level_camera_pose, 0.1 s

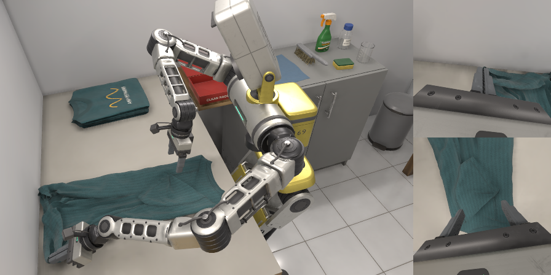R -116 829 782, -20 98 -8, -37 0 93, 83. L -443 887 453, -86 48 -18, -20 0 98, 2. Base. Camera 1748, -1 68 73, 100 1 0
R471707445480598492463500593083 L389722363414548482480500598002 B500500500

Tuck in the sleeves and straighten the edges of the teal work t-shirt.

R482711447489599496467500594086 L389722363414548482480500598004
